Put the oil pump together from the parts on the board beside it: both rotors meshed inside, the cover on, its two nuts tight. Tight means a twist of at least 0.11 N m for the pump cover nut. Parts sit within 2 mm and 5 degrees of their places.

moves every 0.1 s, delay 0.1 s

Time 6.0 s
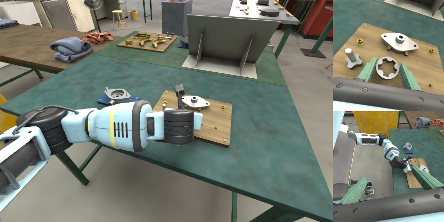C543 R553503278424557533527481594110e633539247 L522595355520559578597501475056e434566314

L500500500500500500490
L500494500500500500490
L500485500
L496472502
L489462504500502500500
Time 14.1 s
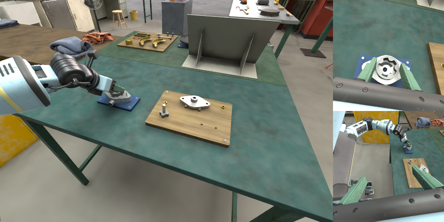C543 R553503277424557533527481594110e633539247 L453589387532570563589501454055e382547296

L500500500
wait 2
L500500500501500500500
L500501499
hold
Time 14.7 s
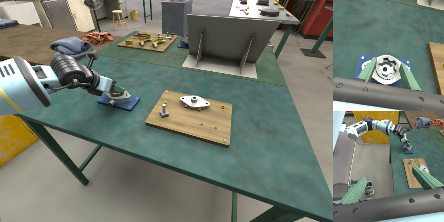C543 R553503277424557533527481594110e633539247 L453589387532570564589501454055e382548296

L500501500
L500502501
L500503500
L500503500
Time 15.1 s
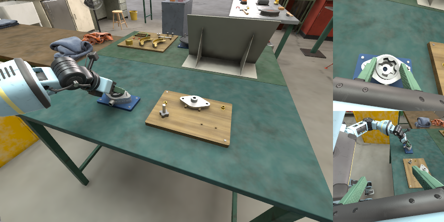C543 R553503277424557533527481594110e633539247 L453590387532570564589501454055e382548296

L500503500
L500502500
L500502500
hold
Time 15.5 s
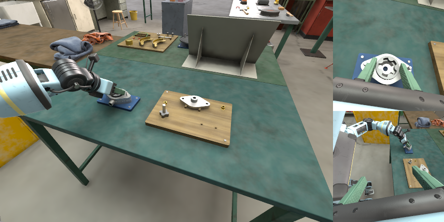C543 R553503277424557533527481594110e633539247 L453591387532570564589501454055e382548296

hold
L500500499
hold
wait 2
L500500500500500500510
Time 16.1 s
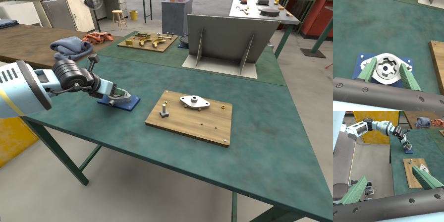C543 R553503277424557533527481594110e633539247 L453591387532570564589501454055e382548296

L500500500500500500507
hold
hold
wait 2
L500491500e499493500
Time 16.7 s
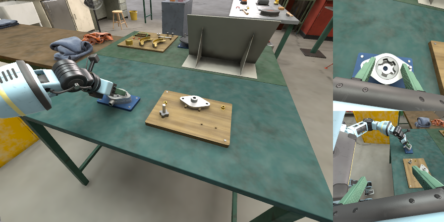C543 R553503277424557533527481594110e633539247 L453591387532570564589501454062e382548296

L502482499500500500474
L511474494501500499500
L523473487502500499500
L534480482502499499500
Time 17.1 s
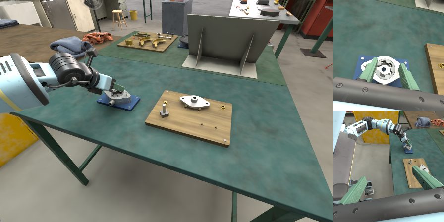C543 R553503277424557533527481594110e633538247 L456583385533569565589501454037e382545296

L541490479502499499500
L544496477503499498500
L544498477503499498500e518502514
L544498477503499498500e522500516
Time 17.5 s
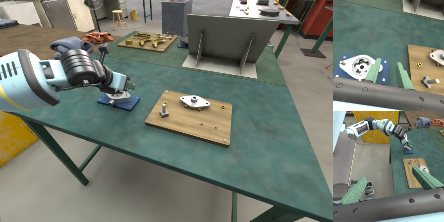C543 R553503277424557533526481594110e633538247 L471579377533566567589501455036e387546300

L544498477503499499500
L543499477503499499500
L541500479503499498500
L534500483
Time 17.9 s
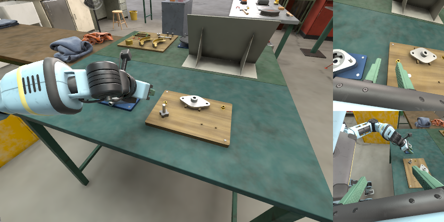C543 R553503277424557533527481594110e633538247 L490578366534562571590501457036e397547307

L526502486502499499500
L517505491
L509509495e508502503
L503507499
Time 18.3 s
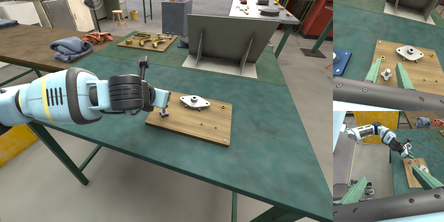C543 R553503277424557533527481594110e633538247 L502579360534559573591500458036e407550311

L502503500
L501501500
hold
hold
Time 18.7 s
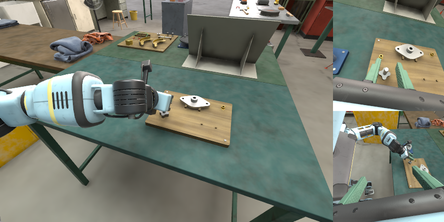C543 R553503277424557533527481594110e633539247 L503580360534559573591500458036e407550311

L500506500
L500513500500501500500
L500519500
L500520500
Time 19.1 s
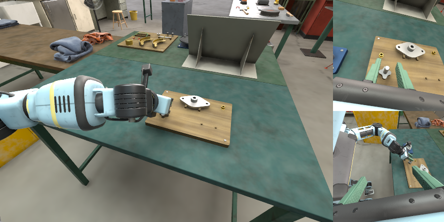C543 R553503277424557533527481594110e633539247 L503584360535559573590500457036e407552311

L500518500
L501514500
L501508500
L500503500
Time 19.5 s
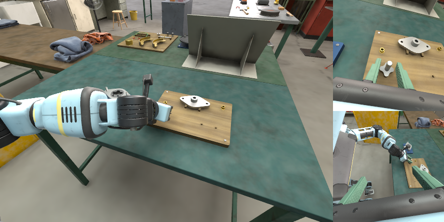C543 R553503277424557533527481594110e633538247 L503591360535559573590500457036e407556310

hold
hold
L500500500
hold
L500500500500500500464
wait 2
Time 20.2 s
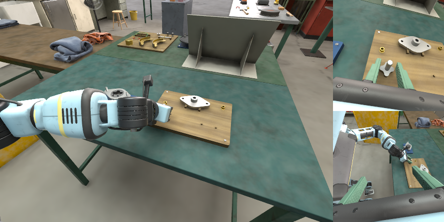C543 R553503277424557533527481594110e633538247 L503592360535559573590500457024e407556310

hold
hold
hold
L500498500
L500490500
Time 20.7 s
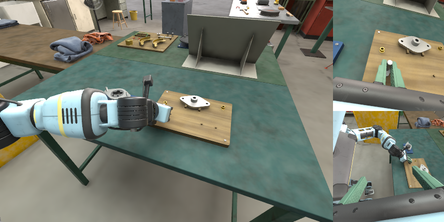C543 R553503277424557533527481594110e633539247 L503592360535559573590500457011e407556310

L499478500e499486502
L494465503e494479501
L486459506e489476498
L472467514e476481491
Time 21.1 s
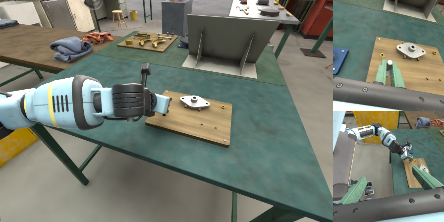C543 R553503277424556533527481594110e633539247 L501581361535559573590500457011e406551311

L460481521e469488485
L452493525e464494480
L451496525501500500500e467496479
L452499525e472497480
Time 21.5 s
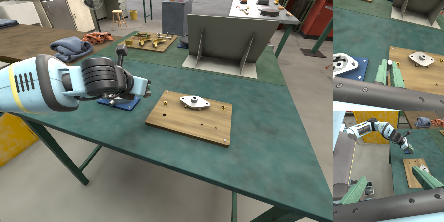C543 R553503277424557533527481594110e633538247 L481573371534559573590500457011e391545303

L452499525e476497481
L452501525e479497482
L453503524
L459510521
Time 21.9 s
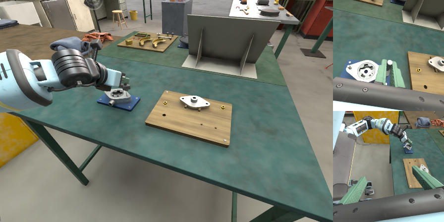C543 R553503278424556533527481594110e633539247 L464574381534559573590501457011e383544297

L467517517
L482521510
L495520503
L500513500
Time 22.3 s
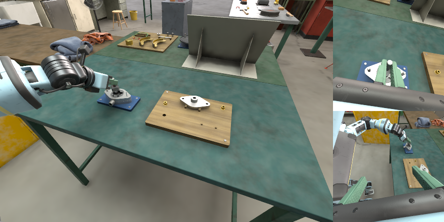C543 R553503278424557533527481594110e633539247 L452582387534559573590501457011e379546292

L500506499
hold
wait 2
L501501500
L501503500500501500500
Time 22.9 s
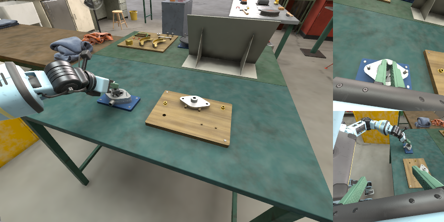C543 R553503278424557533527481594110e633539247 L452584387534559573590501457011e379548292

L500503500
L499502500
L500502500
L500502500
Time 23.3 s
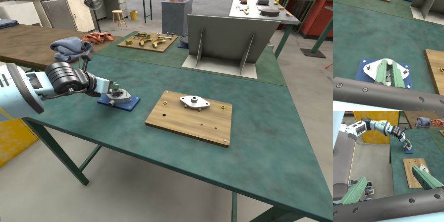C543 R553503278424557533527481594110e633539247 L452586387535559573590501456011e379548292

L500502500
L500502500
hold
hold
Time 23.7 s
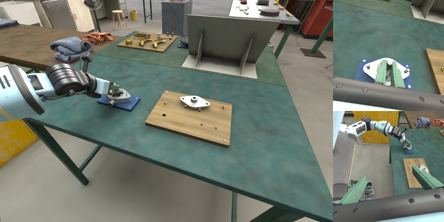C543 R553503278424557533527481594110e633539247 L452587387535559573590501456011e379549292

hold
L500502500
L500504500
L500505500
L500504500
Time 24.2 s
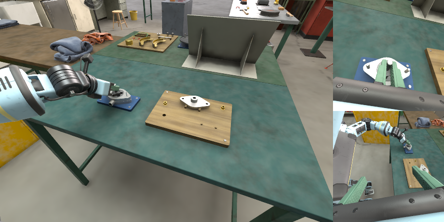C543 R553503278424557533527481594110e633539247 L452588387535559573590501456011e379549292

L500504500
L500503500
L500502500
hold
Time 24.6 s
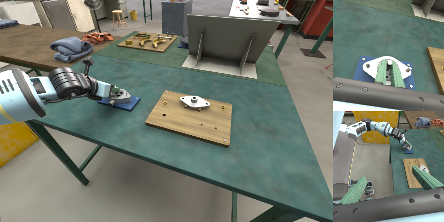C543 R553503278424557533527481594110e633539247 L452589387535559573590501456011e379550292

hold
L500501500500499500519
hold
hold
hold
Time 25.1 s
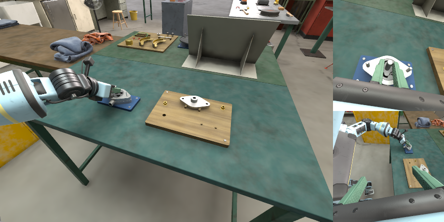C543 R553503278424557533527481594110e633539247 L452590387534559573590501457028e379550292

hold
hold
L500491500e499493500
L502480499500501500514
L513472498
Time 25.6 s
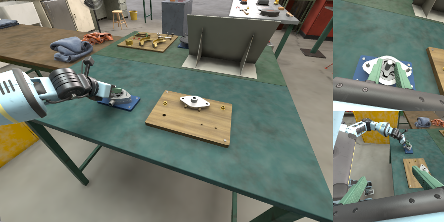C543 R553503278424557533527481594110e633539247 L452589387534559573590501457030e379549292

L526472496
L540480495
L547491495500500500500e525499522
L552497494501501500500e528500523
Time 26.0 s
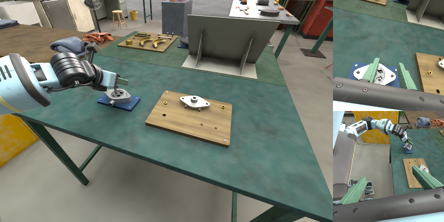C543 R553503278424557533527481594110e633539247 L462578386535559573590501456044e383546297

L552499494
L552500493500501500500
L551499494500501499500
L551500494e536502518
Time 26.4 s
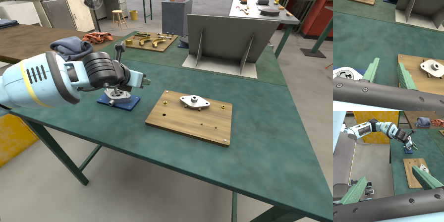C543 R553503277424557533526481594110e633538247 L485576383536559573589501455044e397547306

L552500494e539500517
L552499494501501500500e543500516
L552500493e543502513
L551501494e543503510
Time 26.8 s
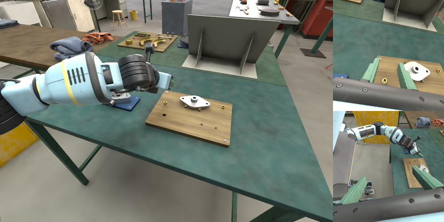C543 R553503277424557533527481594110e633538247 L510577379537558573589500454044e419548315

L550503494500501500500e544502508
L545509495e541503505
L537514496501501499500
L521518497
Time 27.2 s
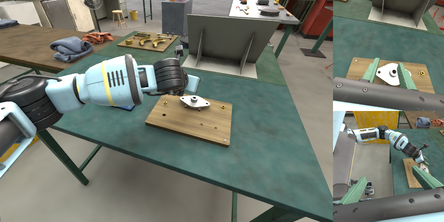C543 R553503277424557533527481594110e633538247 L528578377538558572588500453044e433549317

L506519499500500500500
L500513500
L500506500
hold
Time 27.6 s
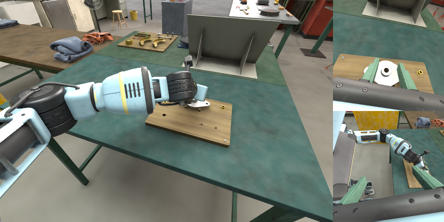C543 R553503277424557533527481594110e633539247 L534586376539557572588500453044e438553317

hold
hold
L499507500
L499513500500501500500
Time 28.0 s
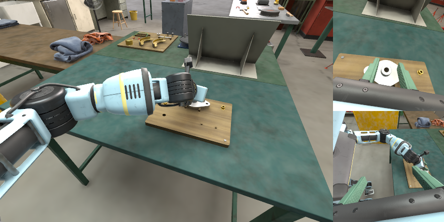C543 R553503277424557533527481594110e633539247 L534586376539557572588500453044e438553317

L500516500
L500513500
L500509500
L500504500
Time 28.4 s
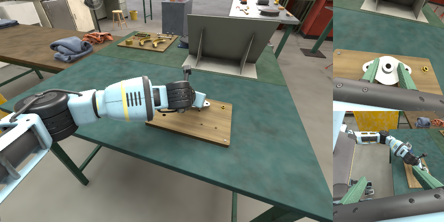C543 R553503277424557533527481594110e633539247 L534592376539558572588500452044e438556316

hold
hold
hold
L500500500500500500460
L500500500500500500460
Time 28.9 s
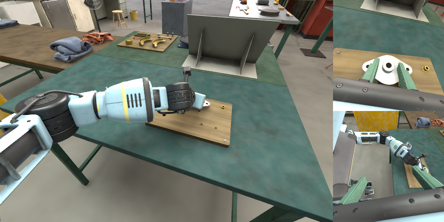C543 R553503277424557533527481594110e633539247 L534593376539557572588500452044e438557316

L500500500500500500460
hold
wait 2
L500494500
L500484500
